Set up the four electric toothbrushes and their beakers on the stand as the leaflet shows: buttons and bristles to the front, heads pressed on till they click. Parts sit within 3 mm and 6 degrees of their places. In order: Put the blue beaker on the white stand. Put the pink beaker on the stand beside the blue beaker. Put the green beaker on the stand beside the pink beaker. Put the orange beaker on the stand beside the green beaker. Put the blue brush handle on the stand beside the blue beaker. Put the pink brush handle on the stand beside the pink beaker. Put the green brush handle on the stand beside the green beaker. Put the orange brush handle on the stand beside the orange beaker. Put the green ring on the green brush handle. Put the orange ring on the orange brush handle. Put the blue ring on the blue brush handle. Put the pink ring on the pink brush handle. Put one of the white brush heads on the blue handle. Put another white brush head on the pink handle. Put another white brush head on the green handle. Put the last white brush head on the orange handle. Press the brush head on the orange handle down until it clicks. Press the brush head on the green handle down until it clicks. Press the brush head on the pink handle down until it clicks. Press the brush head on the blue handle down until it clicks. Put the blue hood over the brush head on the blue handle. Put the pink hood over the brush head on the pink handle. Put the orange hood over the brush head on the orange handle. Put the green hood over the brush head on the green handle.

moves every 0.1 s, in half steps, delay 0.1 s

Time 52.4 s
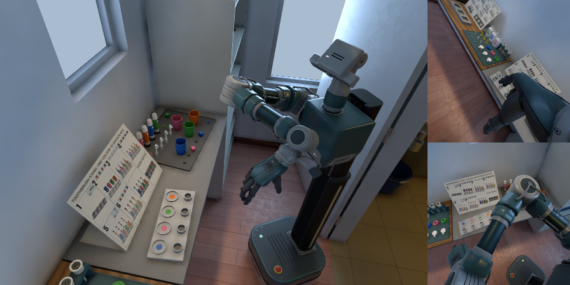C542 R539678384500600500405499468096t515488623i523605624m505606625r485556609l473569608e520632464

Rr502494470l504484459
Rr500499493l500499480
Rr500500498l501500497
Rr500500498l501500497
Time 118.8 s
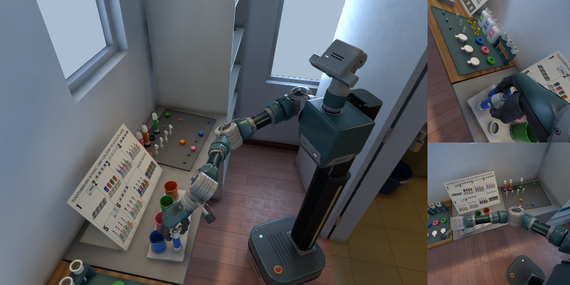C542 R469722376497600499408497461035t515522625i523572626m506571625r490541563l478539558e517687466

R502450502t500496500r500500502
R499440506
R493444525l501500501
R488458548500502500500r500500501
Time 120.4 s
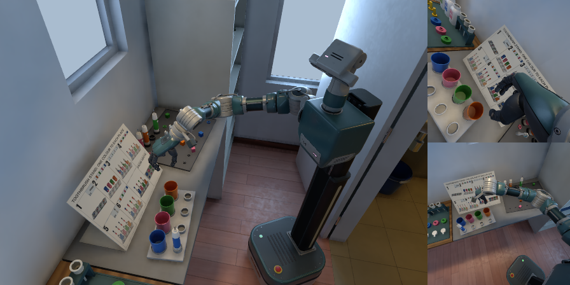C542 R451699440498600500405498470042t515518625i524575626m506575625r490541566l479539560e512681517

R451480599500506500500
R448482598500506500500
R444482596500506500500
R442482594502506500500
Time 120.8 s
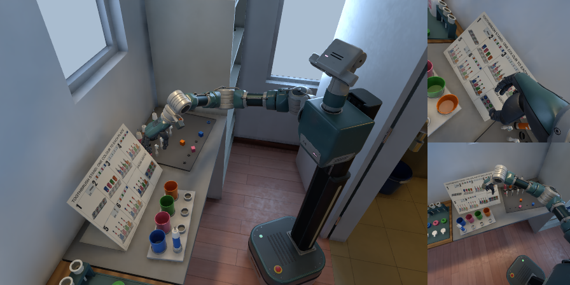C542 R441696458499600499404498473042t515518625i524575626m506575625r490541566l479539560e514679525

R440482595502506500500
R440484595500506500500
R440488595e502478512
R440492593500504500500e496476501
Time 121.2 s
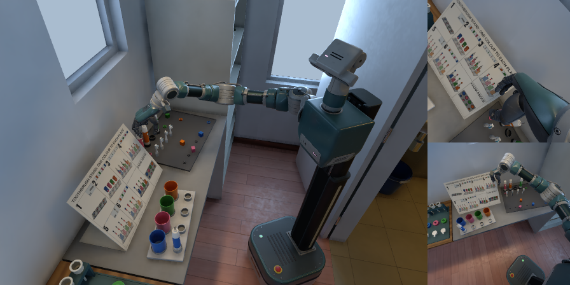C542 R428693478500600500403500477042t515518625i524575626m506575625r490541566l479539560e515676529

R440500593500506500500e493476493
R440510593500506502500
R447524586500506502500
R459538572
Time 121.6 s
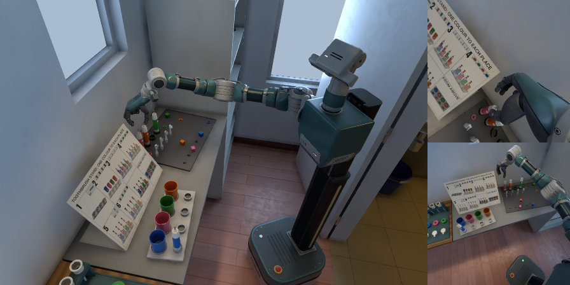C542 R415694497500600499402500480042t515518625i524575626m506575625r490541566l479539560e514671529

R474548548
R488552528502502502500
R497548510
R502538502
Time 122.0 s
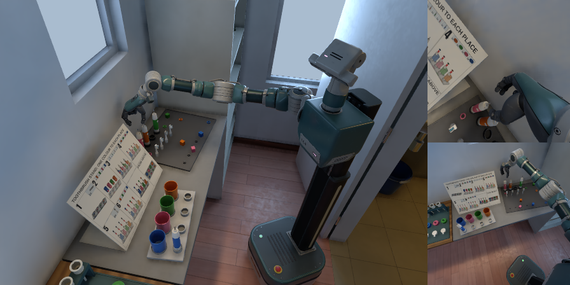C542 R410704507500600500402500482042t515518625i524575626m506575625r490541566l479539560e513671526

R504522499500502500500
R504512497
hold
hold
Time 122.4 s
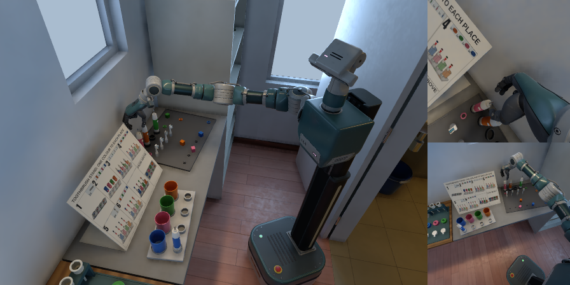C542 R409709507500600500401500483042t515518625i524575626m506575625r490541566l479539560e514674526

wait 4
R506496497
hold
R506498497
hold
hold
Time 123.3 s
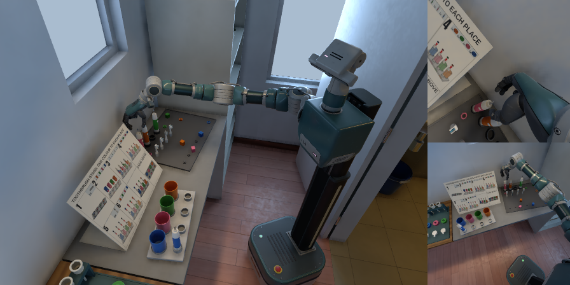C542 R410709507500600500401500483042t515518625i524575626m506575625r490541566l479539560e514674526

R506508499
R506518499
R506526499
R504530499
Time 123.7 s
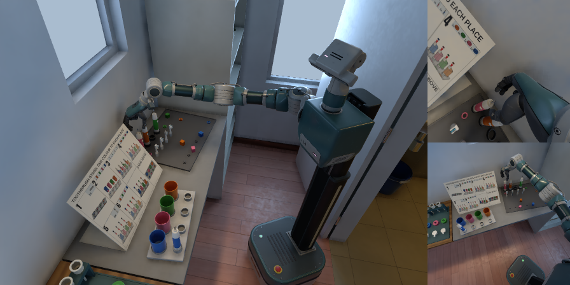C542 R410711507500600500401500483042t515518625i524575626m506575625r490541566l479539560e514675527

R504534499
R504536499
R504536497
R504534497t500504500i500497500m500497500
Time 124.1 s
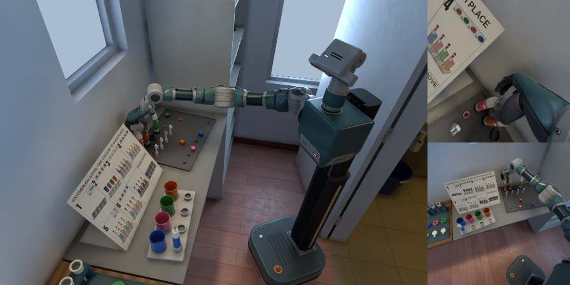C542 R410719507500600500401500483042t515518625i524575626m506575625r490541566l479539560e515679527

R504530497t500506500i500495500m500495500
R504524499t500506500i500495500m500495500
Rt500505500i500494500m500495500
R506504499t500505500i500494500m500495500
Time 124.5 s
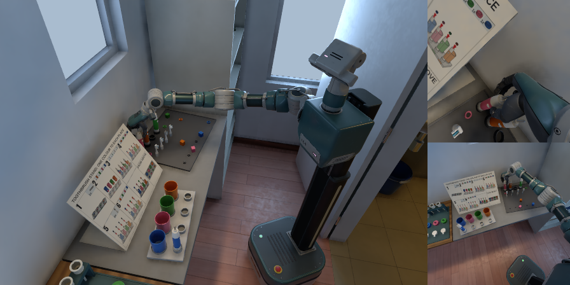C542 R410725507500600500401500483031t515524625i524570626m506570625r490541566l479539560e515681526

Rt500505500i500494500m500495500
Rt500505500i500494500m500495500
Rt500501500i500494500m500495500
Ri500499500m500495500
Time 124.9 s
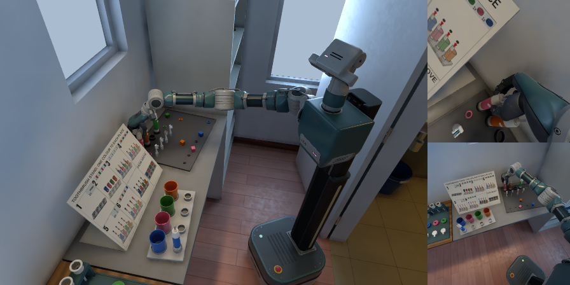C542 R410725507500600500401500483022t515527625i524564626m506565626r490541566l479539560e515682526

Rt501508498i499496499m500498499
Rt502519494i499493497m500496497r500500498l500500498
Rt503526491i498488496m499491495r500500497
Rt502526491i498487495m499489495l501500497
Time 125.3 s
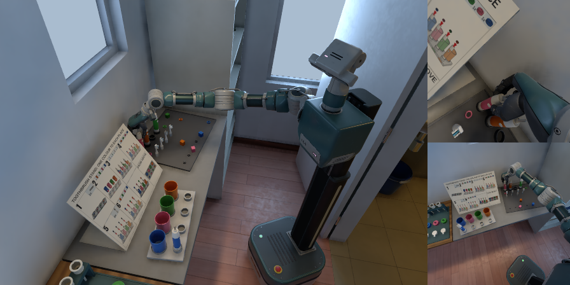C542 R410725507500600500401500483019t515529624i524563626m506564625r490541565l479539558e515682526

Ri498486495r500500497
Rt502524492r500500497l501501498
R504494499t503524492l500500498
R504478499r500500497l500500498
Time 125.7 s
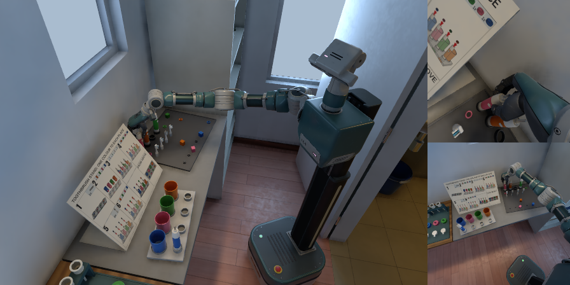C542 R410725507500600500401500483018t514530624i525563626m505563625r490541561l479540556e515682526

R504458497
R507434493r500501497l500501498
R512420486502498502500e495464507
R528420470502496502500
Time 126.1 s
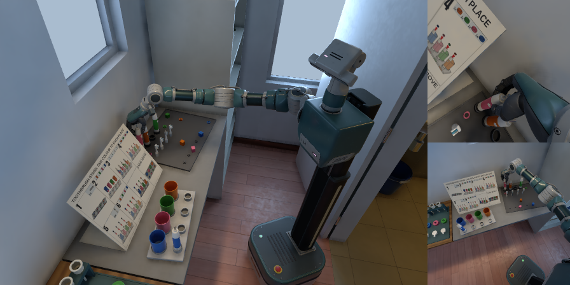C542 R410716506500600500401500483018t514530624i525563626m505563625r490541558l478540553e515679527

R544432454500496500500r500501498l500501498
R562448435500496498500
R575460425500496500500
R584474420500496500500
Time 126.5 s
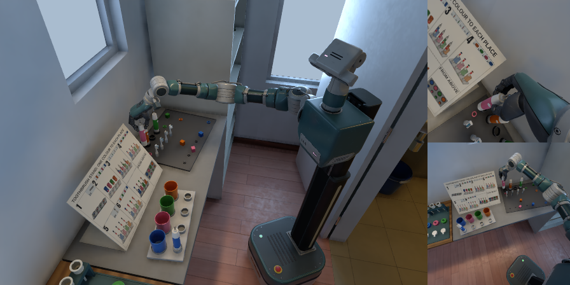C542 R419703496500600501402500480018t514530624i525563626m505563625r490542556l478541551e516676532

R586482420500494498500
R586490420500494498500
R588494420500494498500
R588496420500494498500
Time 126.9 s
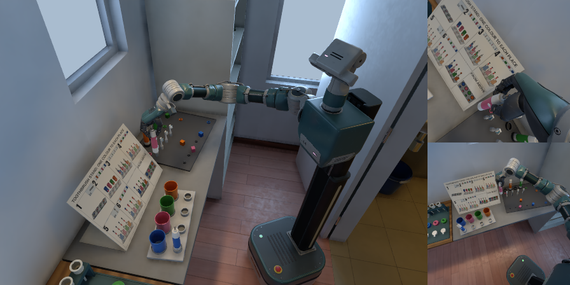C542 R436700480499600501403499477018t514530624i525563626m505563625r490542556l478541551e520679537

R586496418500494498500e499506496
R584500416500494498500
R581500414500494500500
R579502411500494500500
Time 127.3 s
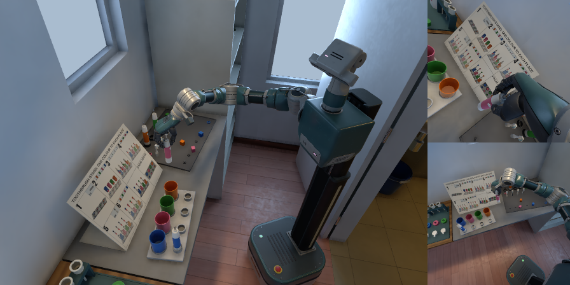C542 R453699464499600500404499473018t514530624i525563626m505563625r490542556l478541551e520681537

R574502407500494498500t504524492i497486495r500501500
R566502402500494498500
R557500400500494500500
R544500393500494500500e474502423
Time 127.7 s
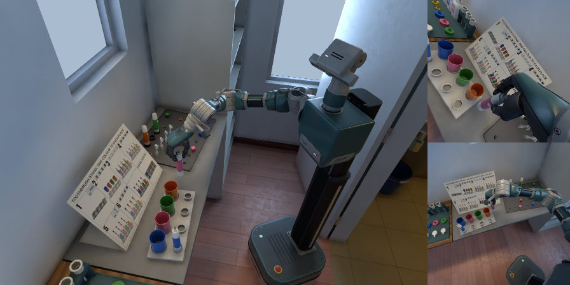C542 R467700445499600500405499469018t515530624i524563626m505563625r490543556l478541551e516684528

R530500389500494500500e474496413
R511502386e477492404
R497504385500496500500
R489508386498494500500
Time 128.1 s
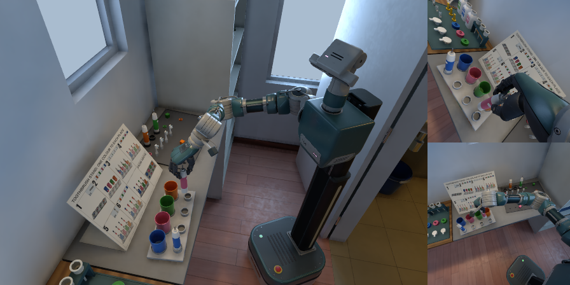C542 R472701423500600500406500466018t515530624i524563626m505563625r490543556l478541551e511683510

R487514391
R493524404498496500500
R501534419500496502500
R506544443
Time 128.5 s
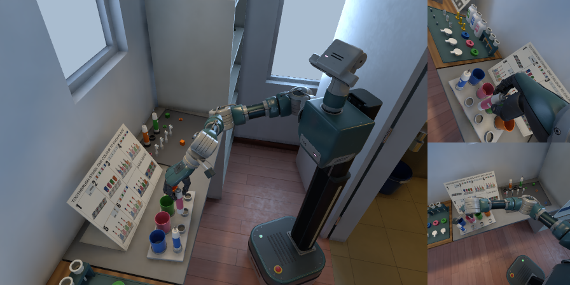C542 R470704401500600500407500463018t515530624i524563626m505563625r490543556l478541551e510683490

R507546465
R506540483498498500500
R507528491i497485494m501491496
R505516495
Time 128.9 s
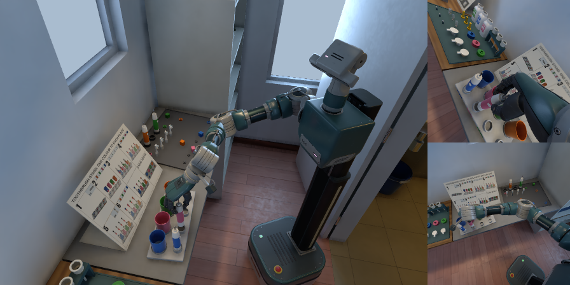C542 R471713395500600500408500461018t515530624i524563626m505563625r490543556l478541551e512686484

R504508497
hold
hold
hold
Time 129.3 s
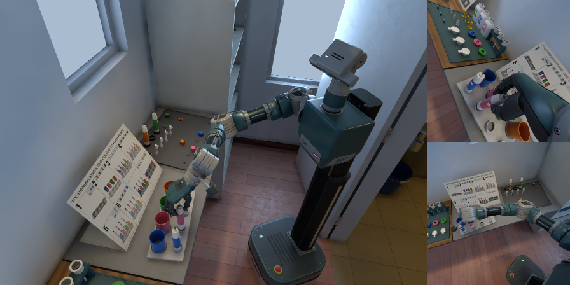C542 R471715395500600500408500461018t515530624i524562625m507563625r490543556l478541551e513688484

hold
hold
R502498500
hold
hold
R502500498
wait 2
R502504498503504504500
R502512498504508503500
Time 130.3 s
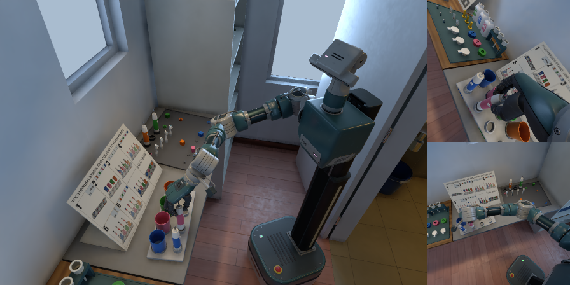C542 R471715394500600500408499461018t515530624i524562625m507563625r490543556l478541551e513688484

R502520498t505525491i497485495
R502524500
R502524500e503508504
R502520500e500502502
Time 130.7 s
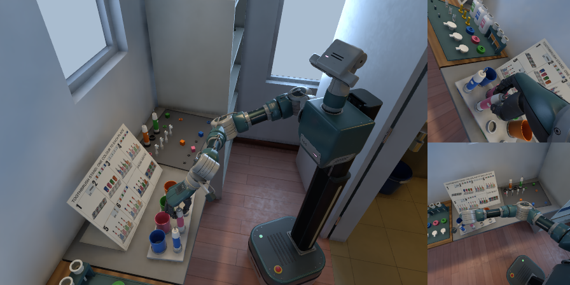C542 R471720394498600502407499464018t516530624i525563626m507563625r490543556l478541551e513689483

R502514500
R504508499500500502500
R504504499t502524491
hold
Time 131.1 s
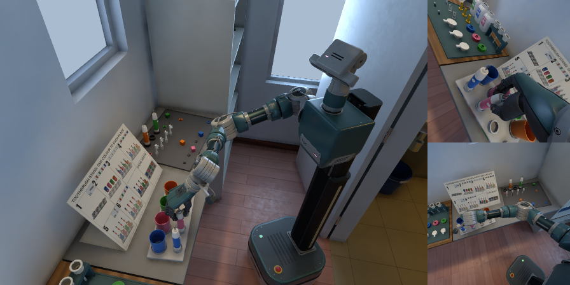C542 R471722394498600502407499464018t517530624i525563626m507563625r490543556l478541551e513690483

hold
hold
R502500498500498500500
R502500498500494500500t502518494i497488496m499493497
Rt500506498i499496499m500498499
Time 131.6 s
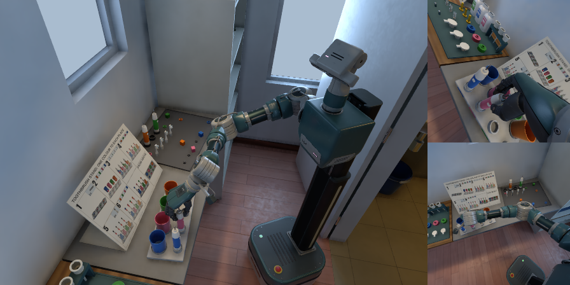C542 R470722394498600502407499464018t516530624i524563626m507563625r490543556l478541551e513690483

Rt500499500i500501500m500501500
Rt500499500m501502500
Rt500499500i500502500m500502500
Rt500498500i500502500m500502500
Rt500495500i500507500m500506500r500499501l500499501
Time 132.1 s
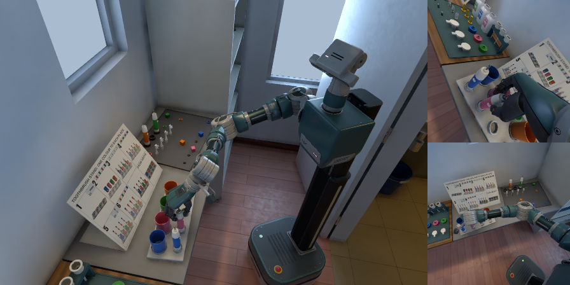C542 R470723394498600502408499462024t516527624i524566626m507566625r490543556l478541551e513690484

R504500499i500506500r500499504l501498503
Rt499497500l501498505
Ri499500499r500499507
R502496500t499498500i499501499m499502500
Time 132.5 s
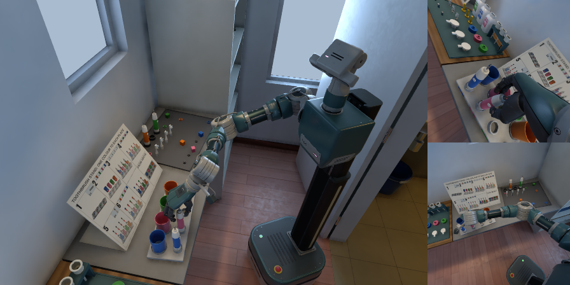C542 R471723394498600502408499462033t516523624i524571626m507571625r490542560l479539555e513690484

R502478500t500496500i500504500m499504500r500499505l500500502
R502458500t500496500r500500502
R502444502l500500502
R500444512i500501500m500501500
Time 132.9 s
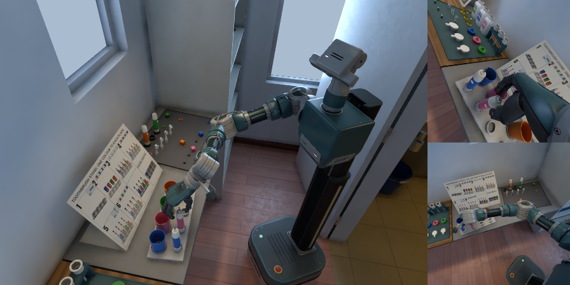C542 R470717395498600502408499462040t515519624i524575625m506574625r490540566l479539557e513688484

R491456536l500500502
R484474561500502500500
R475488586500504500500
R473494602500504498500e497500585
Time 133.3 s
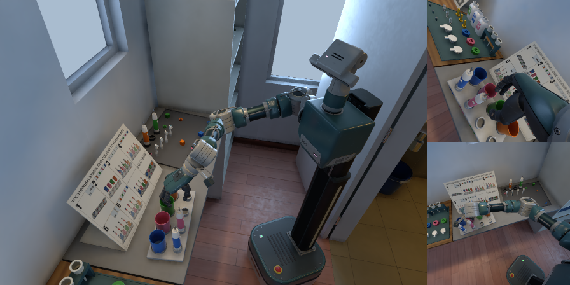C542 R468710403498600501407498463042t515518624i524575625m506575625r490541566l478539559e511685489

R470496611500504498500e503500594
R468494611500504500500e506496592
R468496609500504500500
R468496609500506500500
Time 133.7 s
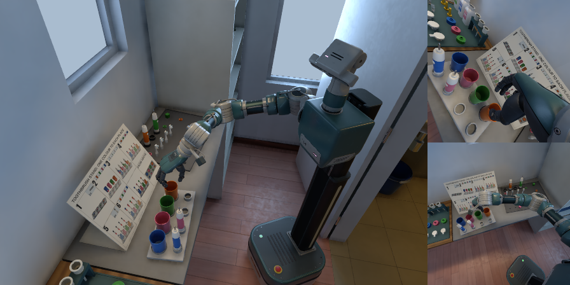C542 R461709426498600501406499466042t515518624i524575625m506575625r490541566l478539559e511686508

R468496611
R468494611500506500500
R468494611
R468496611500506498500
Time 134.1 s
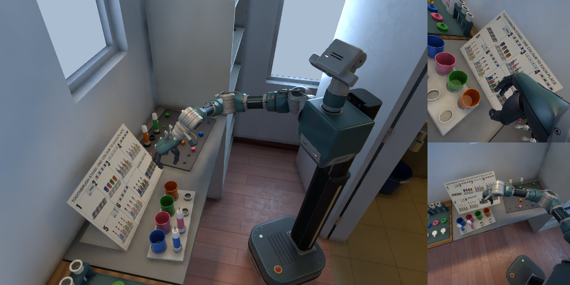C542 R453708449498600501405499469042t515518624i524575625m506575625r490541566l478539559e515685525

R468494611500506500500e527484565
R468496609500506500500e529482563
R468494611500504500500
R468496611500506500500
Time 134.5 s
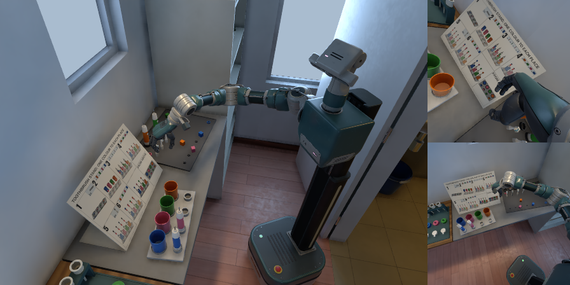C542 R446708472499600501404499473042t515518624i524575625m506575625r490541566l478539559e521683539

R468494611500506500500
R468494609500506500500
R468494609500504500500
R468496609500504500500
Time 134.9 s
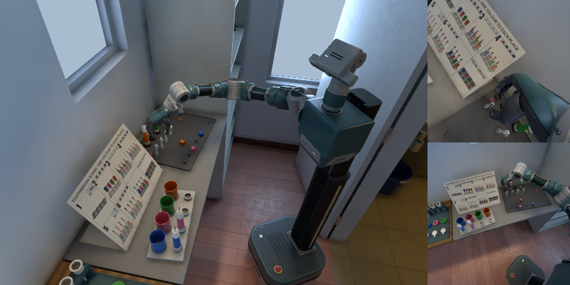C542 R438707498500600500403500477042t515518624i524575625m506575625r490541566l478539559e528680550

R468494611500506500500
R468494611500506500500
R468494611500506500500e505484509
R468494609
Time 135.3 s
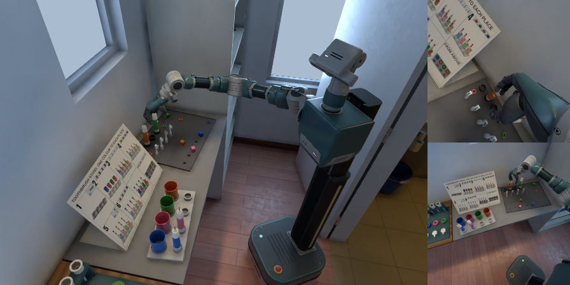C542 R431707518501600500402501480042t515518624i524575625m506575625r490541566l478539559e530678553

R471494603500504502500
R476496590500504502500
R480500573
R484502559
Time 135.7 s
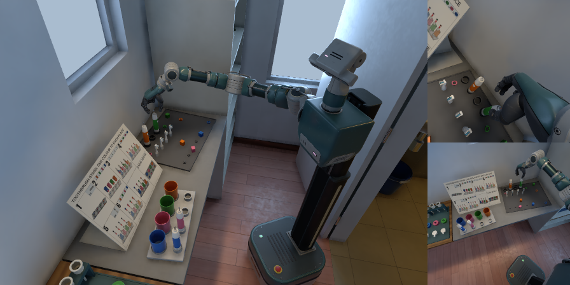C542 R425706539500600500402500482042t515518624i524575625m506575625r490541566l478539559e529675553

R489508540500502500500
R496508527
R500508512
R503504504
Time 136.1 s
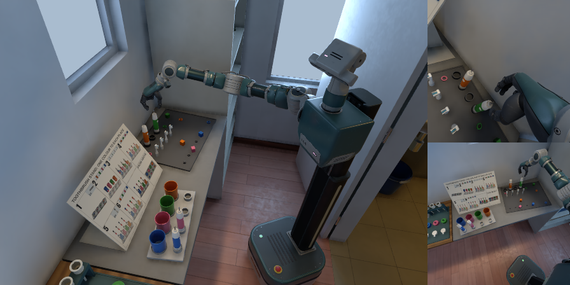C542 R422708547501600499401501483042t515518624i524575625m506575625r490541566l478539559e527674550

R504502497
hold
hold
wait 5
R506506497
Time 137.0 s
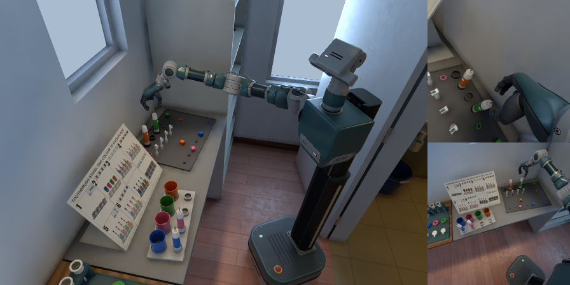C542 R422709547501600500401500483042t515518624i524575625m506575625r490541566l478539559e527675550

R506516499502500502500
R504526499
R504530499
R504534497
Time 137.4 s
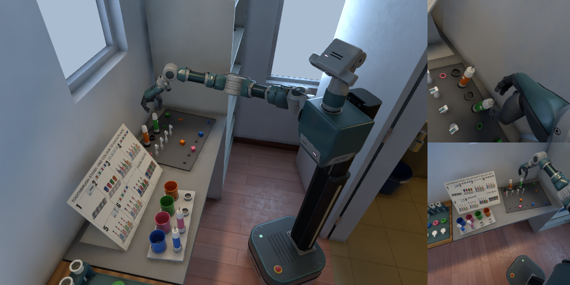C542 R422713547500600501401500483042t515518624i524575625m506575625r490541566l478539559e528676550

R504536497
R504536497
R504534497t500503500i500497500m500498500
R504530497t500505500i500495500m500496500
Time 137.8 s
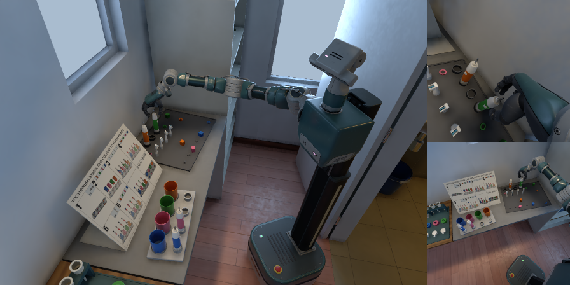C542 R422721547500600501401500483042t515519624i524575625m506575625r490541566l478539559e528679550

R504524499t500505500i500495500m500496500
R504512499t500504500i500495500m500496500
Rt500504500i500495500m500496500
Rt500504500i500495500m500496500
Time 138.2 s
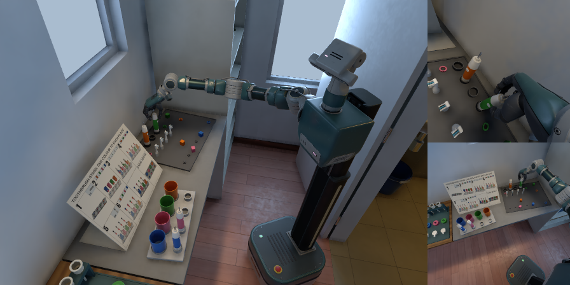C542 R422725547500600501401500483030t515524624i524569625m506570625r490541566l478539559e529681550

Rt500504500i500495500m500496500
R504498497t500504500i500495500m500496500
Rt500502500i500494500m500496500
Rt500499500i499500500m500496501
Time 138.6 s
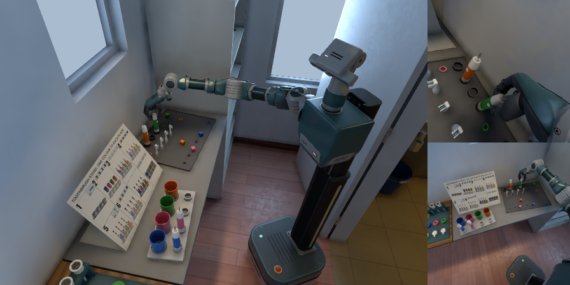C542 R422725547500600501401500483022t515527625i524564626m506565625r490541566l478539559e529681550

Rm500496500
Rm500498500
Rt501511497i500493498m500497498l501500499
Rt501518495i499489497m500495497r500500497l501500497
Rt501515497i499491498
